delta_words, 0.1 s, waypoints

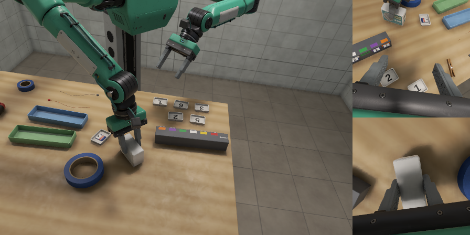R -82 606 524, 13 98 -15, -78 1 -62, 40. L 20 465 767, -46 70 -54, -75 1 66, 80. Camera 1477, 7 67 74, 99 -10 0

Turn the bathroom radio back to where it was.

R right 1 down 2 away 1 ccw 1 close 8 L away 1 tipaway 1
